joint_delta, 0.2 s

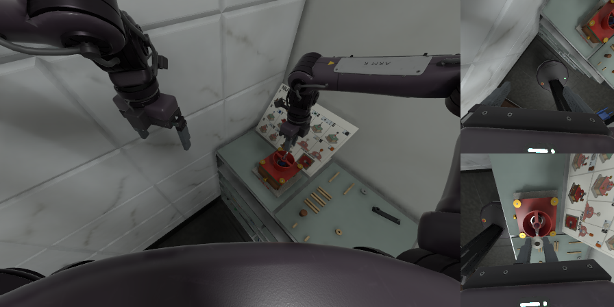R joints 112 36 -125 90 -77 19 103, 502 -252 254, -11 -9 -99, 60 -80 0, 23. L joints 150 35 -124 121 -71 43 148, 394 150 441, 0 0 -100, -34 -94 0, 110. Torso joints 884. Base. Camera 129 -2 744, 57 -3 -82, -4 -100 0

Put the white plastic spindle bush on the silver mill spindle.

R487500500497511493499477 L500501500501500500501500 B500500500
